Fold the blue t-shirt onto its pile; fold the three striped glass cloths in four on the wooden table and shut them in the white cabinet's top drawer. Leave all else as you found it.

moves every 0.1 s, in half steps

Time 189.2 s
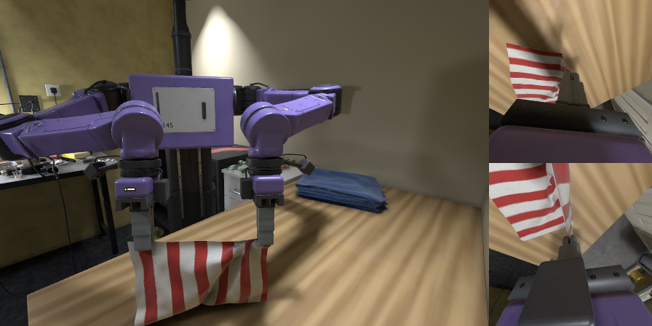C516 R454568338501598481508481402002e372521375 L510567343502598482508482402003e559501421

R495526546492502498500e489522512 L498526545490500500500e521516525
R494530542492500500500 L496532544490500498500e516520520
R495534540490500500500 L494534544492500498500
R495536540490500500500 L494536542492500498500
R495536540490500500500 L494536542492500500500
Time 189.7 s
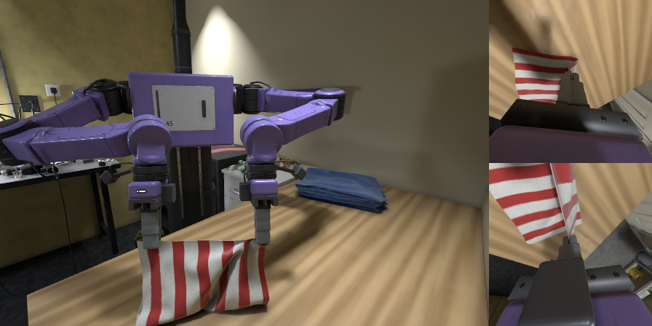C516 R453574347502597475508475404002e369525378 L509573351502597475508475404003e564503428

R495536540490500500500e493524511 L496536542490500500500
R496536542490500500500e495526511 L496534542490500500500
R497536540490500500500e497528512 L496536542490500500500
R497536540490500500500 L497536540490500498500
R495536538490500500500 L497538538490500498500
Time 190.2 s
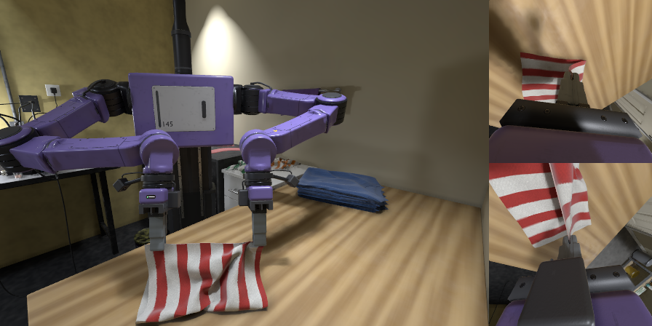C516 R452581355502595468508468406002e367529380 L509581360502595468508468406003e568507433

R495538538492500500500 L498538536490500498500
R497534532492500500500 L497534532492500500500
R498526526494500499500 L498526526
R498516516 L498516518
L498508510498500500500
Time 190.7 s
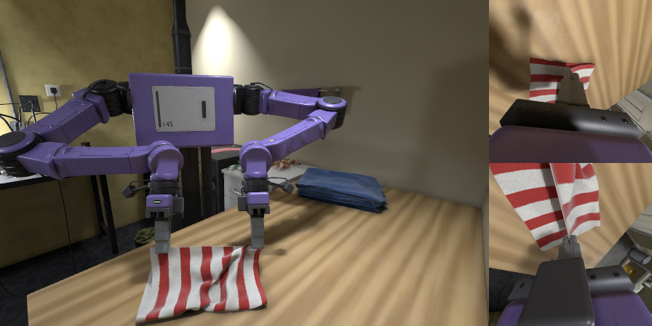C516 R452587361503593463507463407002e366532382 L508587365503593463508463407003e569509437

L499502504
hold
hold
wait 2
R497506505498500501500 L499506506498500500500
R496512509496500501500e503512507 L496514509496500499500
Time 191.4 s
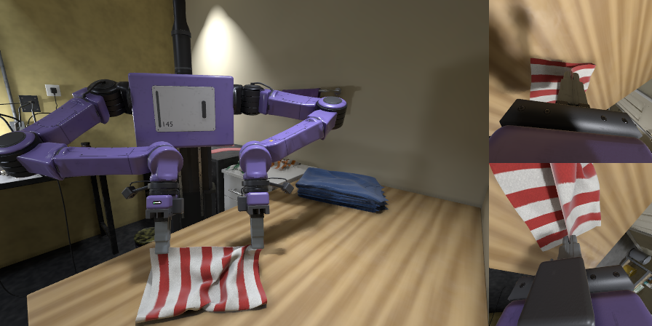C516 R452588361503593463507463407002e366532382 L508587366503593463508463408003e569509437

R494522517494500501500 L494524517494500499500
R493528521492500500500 L493530521492500498500e497524503
R492532525490500500500 L492534525492500498500
R492534527490500500500 L492534525492500500500
R494534527492500498500 L494536527492500500500
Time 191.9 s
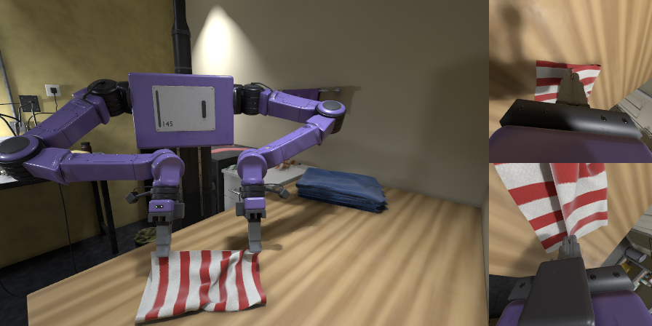C516 R451593365503591458507458410002e365536384 L507593369504591458507458410003e569513438

R496534528492500498500 L494536527492500500500
R496534528494500499500 L495534530
R497534530494500501500e503522513 L498534528494500499500
R498528524 L498528526
R499522520496500501500 L499522520496500499500
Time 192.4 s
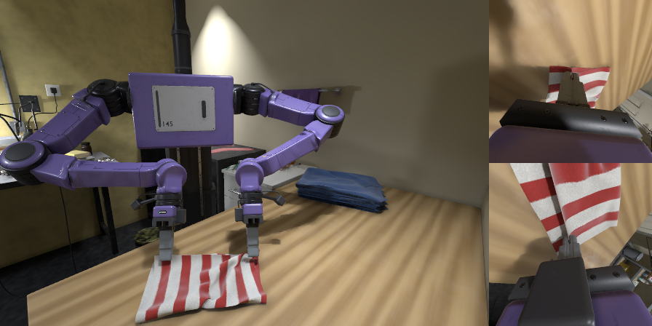C516 R450600370503589454507454412002e365540387 L506600375504589454507454412003e570517441

R499512512 L499512514
hold
hold
hold
hold
R500502502500500500520 L500502502500500500519
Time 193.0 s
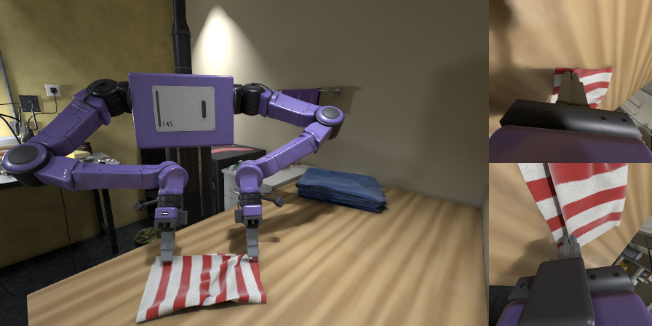C516 R450602372503588453507453412002e365541388 L506602376504588453507453412003e570518442

hold
hold
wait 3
R499500504
R498498510 L498498508
R498496518 L498496518
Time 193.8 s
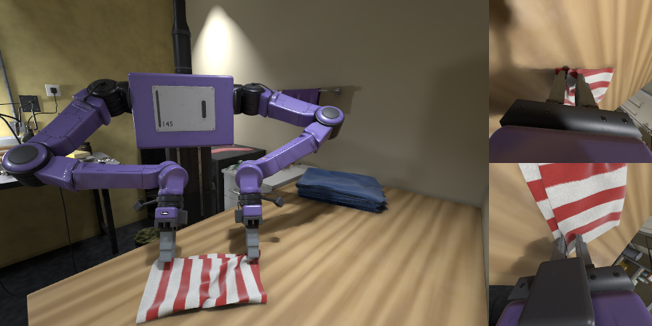C516 R450601372503588453507453412022e365541388 L506602377504588453507453412022e570518442

R495490532 L497490532
R494482542502500499500 L496482542502500500500
R496470544506500499500 L496470544504500501500
R497462540508500500500e500500498 L497460540506500499500e508486518
R497454530512500503500e501494494 L497454530512500501500
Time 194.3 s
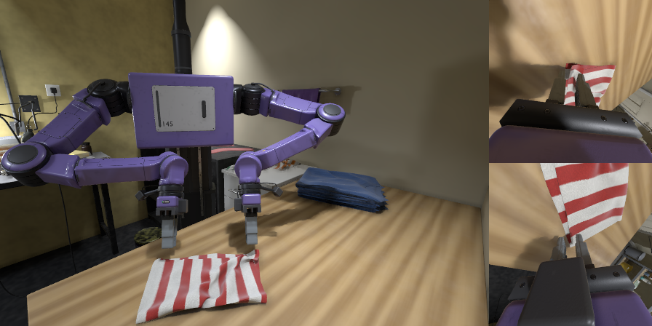C516 R449597379504589455507455411022e365541388 L505597384503589455507455411022e572516446

R497450522518500502500e502488492 L500450518518500500500
R499446512522500503500e502478484 L500448510522500501500
R500446508524500502500e502474482 L498446508524500502500
R501446506522500503500e505472479 L498446508524500502500
R501444506522500501500e505470479 L499444506524500502500
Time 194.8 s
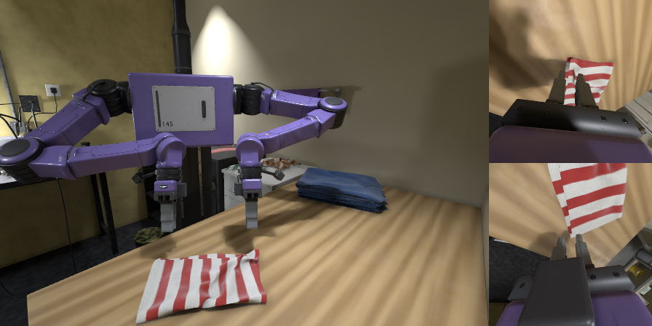C516 R449584382502595470508470405022e365537385 L505584386502595470508470405022e573510446

R499450504518500502500e505472481 L499452506520500501500
R499460504516500502500e504476484 L499460504516500502500
R500476502e504486491 L498474501
R500488502 L500488502506500501500
R499496504502500500500
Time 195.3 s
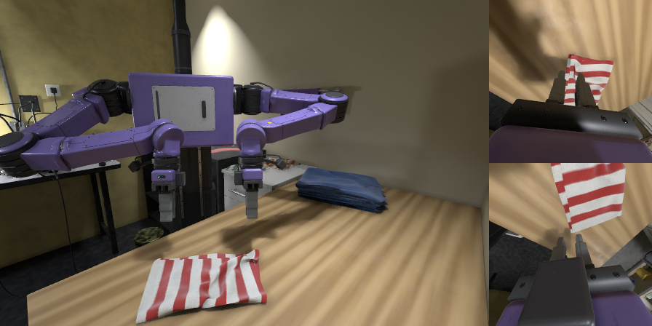C516 R449578382502598478508478403022e365532382 L505578387501598479508479403022e573505444

R499500504 L500500502
hold
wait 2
R500502502 L500502502
R500504502 L500504502
hold
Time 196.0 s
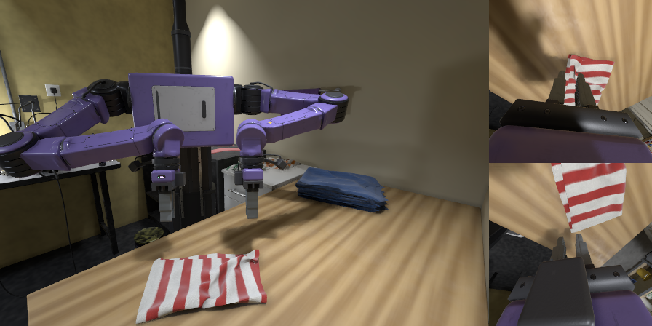C516 R449578382502598479508479403022e365532382 L505578387501598479508479402022e573505444

hold
hold
R500502502500506498522 L500500490500506498522
R501502502500512498500 L503500478502514499500
R503502503501520496500 L506500458503526497500
